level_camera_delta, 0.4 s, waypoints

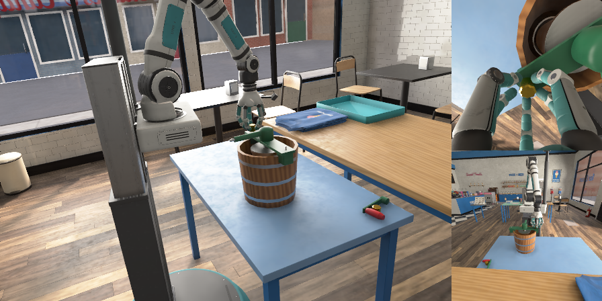R 69 421 1314, 0 100 -1, -91 -1 -41, 36, tips 0 -26 146, 25 -8 147, 15 21 147, -16 21 147, -25 -8 147. Base. Camera 1412, -4 37 93, 100 10 0

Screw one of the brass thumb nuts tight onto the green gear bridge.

R500501500500524499488t500506501i494502500m497496500r505495500l506503500 B500500500
